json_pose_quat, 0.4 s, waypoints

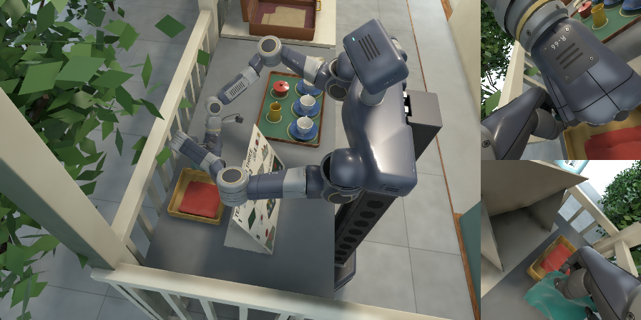R 513 -7 133, 3 -2 -100, -16 99 -3, 0, tips 16 40 123, 17 55 124, 7 45 63, -10 43 56, -22 42 51. L 613 -6 133, 1 10 -99, -15 98 10, 0, tips 16 -38 123, 17 -54 124, 7 -45 63, -10 -43 56, -22 -42 51. Base. Camera 257 747 1270, 12 -56 -82, -98 -20 0
{"right": {"position": [0.513, -0.007, 0.133], "rotation": [0.013, -0.082, 0.996, -0.012], "gripper": 0.000, "thumb": [0.016, 0.040, 0.123], "index": [0.017, 0.055, 0.124], "middle": [0.007, 0.045, 0.063], "ring": [-0.010, 0.043, 0.056], "little": [-0.022, 0.042, 0.051]}, "left": {"position": [0.613, -0.006, 0.133], "rotation": [0.008, -0.077, 0.996, 0.050], "gripper": 0.000, "thumb": [0.016, -0.038, 0.123], "index": [0.017, -0.054, 0.124], "middle": [0.007, -0.045, 0.063], "ring": [-0.010, -0.043, 0.056], "little": [-0.022, -0.042, 0.051]}, "base": [0.000, 0.000, 0.000]}

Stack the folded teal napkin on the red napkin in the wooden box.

{"right": {"position": [0.519, 0.120, 0.081], "thumb": [0.016, 0.046, 0.121], "index": [0.017, 0.051, 0.123], "ring": [-0.010, 0.044, 0.056], "little": [-0.021, 0.042, 0.051]}, "left": {"position": [0.615, 0.121, 0.083], "rotation": [0.007, -0.077, 0.996, 0.050], "thumb": [0.017, -0.045, 0.121], "index": [0.017, -0.048, 0.122]}}
